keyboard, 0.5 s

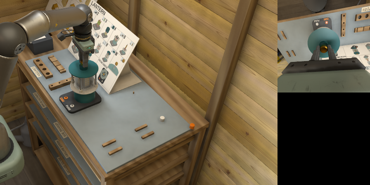R -160 880 1168, 0 100 0, -52 0 85, 26. Camera 1100, 5 66 75, 100 -8 0

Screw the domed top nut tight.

> e49 x6
